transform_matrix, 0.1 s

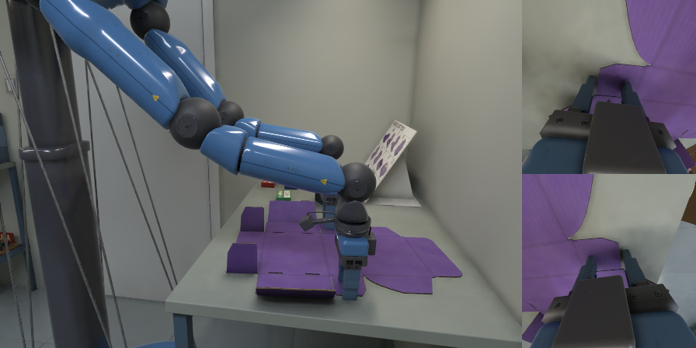R 638 -199 15, 0 8 -100, 5 -100 -8, 50. L 621 147 15, 1 -8 -100, 6 -100 8, 51. Base. Camera 544 -873 412, -12 96 -24, 99 12 0
right matrix: 0.999 0.052 0.000 0.638 0.051 -0.995 0.082 -0.199 0.004 -0.082 -0.997 0.015; gripper: 0.050
left matrix: 0.998 0.058 0.009 0.621 0.059 -0.995 -0.080 0.147 0.005 0.080 -0.997 0.015; gripper: 0.051
base: 0.000 0.000 0.000

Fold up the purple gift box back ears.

right matrix: 0.999 0.052 -0.002 0.638 0.052 -0.995 0.085 -0.192 0.002 -0.085 -0.996 0.013
left matrix: 0.998 0.058 0.007 0.621 0.058 -0.995 -0.083 0.140 0.003 0.083 -0.997 0.013; gripper: 0.050
